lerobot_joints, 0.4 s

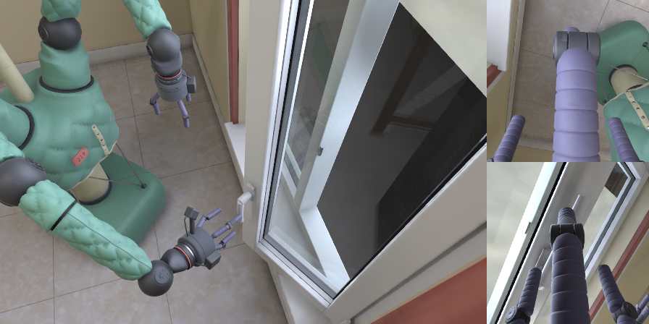R joints 11 66 8 46 59 67 2, 758 -57 761, 24 92 -31, -56 -13 -82, 72. L joints -11 15 12 106 -25 54 27, 474 142 834, 0 0 -100, 0 -100 0, 102. Torso joints 25. Camera 967 -392 1644, -25 49 -83, 88 47 1
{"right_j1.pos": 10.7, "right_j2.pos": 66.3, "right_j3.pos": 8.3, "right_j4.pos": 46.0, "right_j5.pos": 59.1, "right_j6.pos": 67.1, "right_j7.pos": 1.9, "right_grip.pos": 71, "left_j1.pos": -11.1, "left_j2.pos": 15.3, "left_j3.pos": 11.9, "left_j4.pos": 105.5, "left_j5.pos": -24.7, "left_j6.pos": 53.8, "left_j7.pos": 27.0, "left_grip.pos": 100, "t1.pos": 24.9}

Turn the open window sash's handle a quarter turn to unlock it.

{"right_j1.pos": 7.8, "right_j2.pos": 75.1, "right_j3.pos": 6.4, "right_j4.pos": 38.7, "right_j5.pos": 60.1, "right_j6.pos": 64.6, "right_j7.pos": 3.3, "right_grip.pos": 48, "left_j1.pos": -11.1, "left_j2.pos": 15.3, "left_j3.pos": 12.0, "left_j4.pos": 105.6, "left_j5.pos": -24.7, "left_j6.pos": 53.7, "left_j7.pos": 27.0, "left_grip.pos": 100, "t1.pos": 25.0}
